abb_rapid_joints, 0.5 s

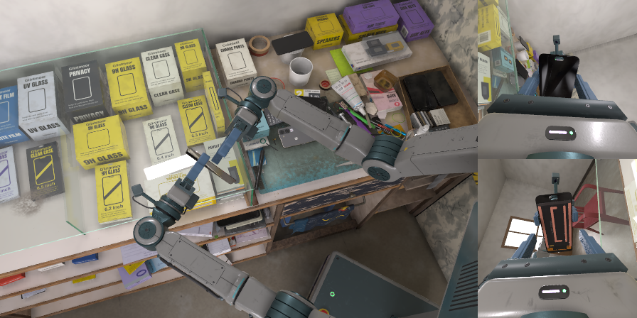R joints 32 1 67 85 -89 -10, 673 -43 294, 4 99 -9, 32 -10 -94, 88. L joints 40 -3 49 93 -90 -22, 702 -2 300, -4 -100 8, -34 9 94, 70. Torso joints 879. Camera 412 313 1166, 22 -38 -90, -87 -49 -1
T_ROB_R: MoveAbsJ [31.7,0.9,67.2,85.2,-89.1,-10.2], vmax, fine, tool0;
T_ROB_R: g_MoveTo 87.5;
T_ROB_L: MoveAbsJ [39.7,-3.0,48.6,92.5,-90.4,-21.8], vmax, fine, tool0;
T_ROB_L: g_MoveTo 69.8;
Set_torso [878.5];

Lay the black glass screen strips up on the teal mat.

T_ROB_R: MoveAbsJ [31.8,0.5,66.9,85.0,-88.9,-10.6], vmax, fine, tool0;
T_ROB_L: g_MoveTo 60.1;
